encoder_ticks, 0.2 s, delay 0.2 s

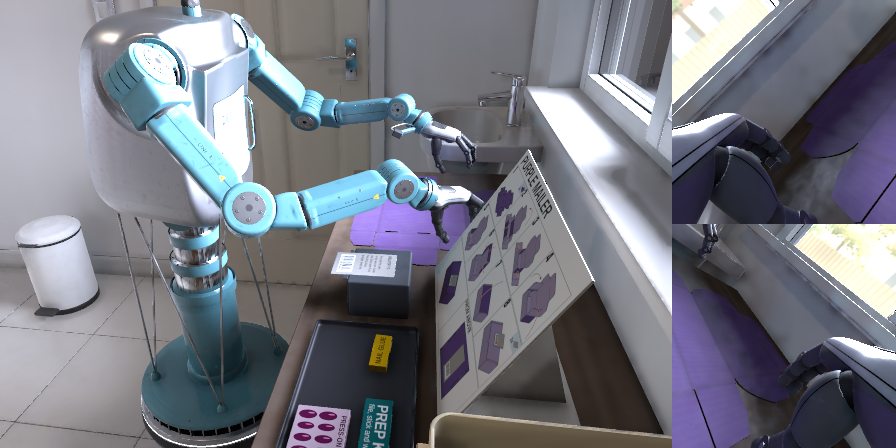R joints 47 17 -36 75 39 -42 -6, 661 -94 55, 29 18 -94, 80 50 34, 60, tips 15 9 124, 21 84 125, 4 85 125. L joints 38 28 -20 79 37 -43 -4, 665 277 55, 33 -8 -94, -91 24 -34, 59, tips 15 -10 125, 21 -84 126, 4 -84 125. Torso joints 265. Base. Camera 582 -1105 586, -16 87 -46, 99 17 -4
2585,2241,1636,2897,2488,1576,1981,60,15,9,124,21,84,125,4,85,125,2485,2370,1822,2949,2472,1563,2005,59,15,-10,125,21,-84,126,4,-84,125,265,0,0,2048

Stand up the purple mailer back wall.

2576,2238,1634,2890,2486,1589,1977,60,15,9,124,21,84,125,4,84,125,2478,2369,1820,2937,2476,1579,1997,60,15,-9,125,21,-83,126,4,-84,125,265,0,0,2048
